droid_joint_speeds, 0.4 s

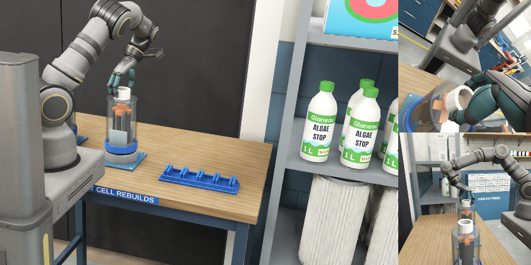R joints 41 37 43 82 -6 103 -149, 413 -48 240, 0 0 -100, -89 47 -1, 43, tips 12 11 105, 18 67 105, 4 68 105. Torso joints 583. Base. Camera -861 -578 657, 91 19 -37, 24 -97 8

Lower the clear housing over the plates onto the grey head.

[0.45, -0.55, -0.17, 0.66, 0.93, -0.88, 0.96, 0.64, 0.000, 0.000, 0.000, 0.000, 0.000, 0.000, 0.000, 0.000, 0.000, 0.000, 0.000, 0.000, 0.000]
